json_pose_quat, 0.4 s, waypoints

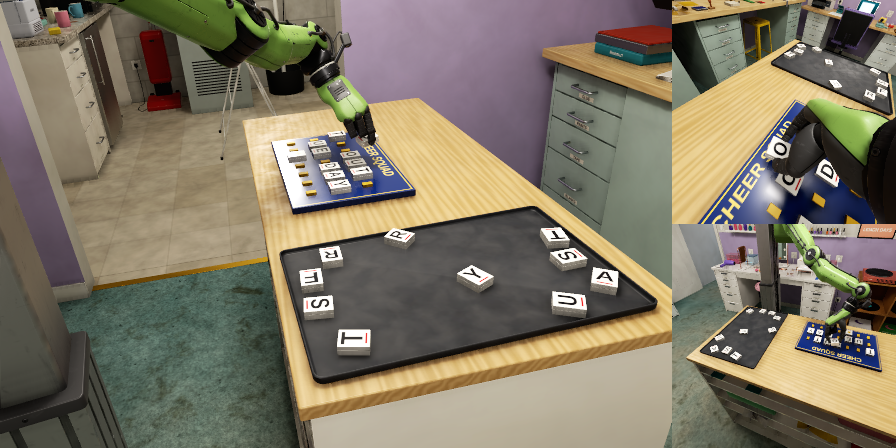R 390 -675 955, 18 -36 -91, -98 -7 -16, 15, tips 15 26 124, 15 68 125, 7 44 63, -10 42 56. Base. Camera -622 -252 1344, 83 -28 -48, -35 -93 -7
{"arm": {"position": [0.390, -0.675, 0.955], "rotation": [0.071, 0.707, -0.677, 0.195], "gripper": 0.015, "thumb": [0.015, 0.026, 0.124], "index": [0.015, 0.068, 0.125], "middle": [0.007, 0.044, 0.063], "ring": [-0.010, 0.042, 0.056]}, "base": [0.000, 0.000, 0.000]}

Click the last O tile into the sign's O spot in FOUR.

{"arm": {"position": [0.425, -0.513, 0.946], "rotation": [0.061, 0.666, -0.743, 0.039], "gripper": 0.000, "thumb": [0.016, 0.042, 0.120], "index": [0.017, 0.052, 0.121]}}
